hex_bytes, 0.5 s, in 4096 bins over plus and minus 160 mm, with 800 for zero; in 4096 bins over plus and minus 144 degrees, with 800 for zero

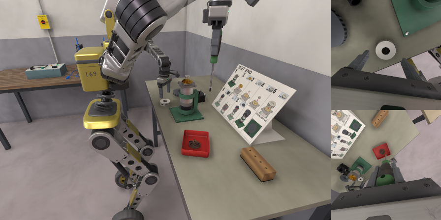R 156 116 590, 0 100 0, -34 -1 -94, 32. L -13 486 1083, 0 100 0, -47 0 -88, 90. Base. Camera 565, -1 49 87, 100 2 0

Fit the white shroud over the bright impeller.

800800800800800800CB38007F59048008008002E5800800800
